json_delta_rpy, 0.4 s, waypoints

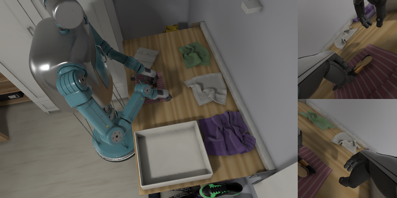R 425 -134 861, 0 14 -99, 100 -4 -1, 31, tips 15 24 124, 22 70 125, 4 70 125. L 389 42 823, 2 0 -100, -99 12 -2, 11, tips 15 -32 124, 21 -58 125, 4 -58 125. Base. Camera 328 -798 1915, 1 55 -84, 98 -18 -11

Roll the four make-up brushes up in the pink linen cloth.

{"right": {"position": {"x": 0.2, "y": -0.2, "z": 0.1}, "thumb": {"thumb_x": 0.1, "thumb_y": -0.5, "thumb_z": 0.0}, "index": {"index_x": 0.0, "index_y": -0.2, "index_z": 0.0}, "middle": {"middle_x": 0.0, "middle_y": 0.7, "middle_z": 0.1}}, "left": {"position": {"x": 5.3, "y": -0.9, "z": -1.0}, "rotation": {"roll": 0.0, "pitch": 0.0, "yaw": 1.0}, "grip": 0.00, "thumb": {"thumb_x": 1.0, "thumb_y": -9.8, "thumb_z": -2.9}, "index": {"index_x": -0.6, "index_y": 7.1, "index_z": -2.0}, "middle": {"middle_x": 0.1, "middle_y": 2.9, "middle_z": -1.0}}, "base": {"forward": 0.0, "left": -0.2, "turn_left": 0.0}}
